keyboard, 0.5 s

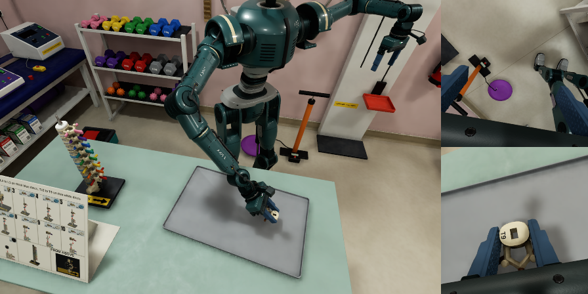R 213 780 447, 66 71 -25, -35 0 -94, 34. L 731 474 1015, 0 100 -1, -87 0 -49, 110. Base. Camera 840, 2 70 71, 100 -2 0

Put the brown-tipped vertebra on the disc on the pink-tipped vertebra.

R> r17 x7
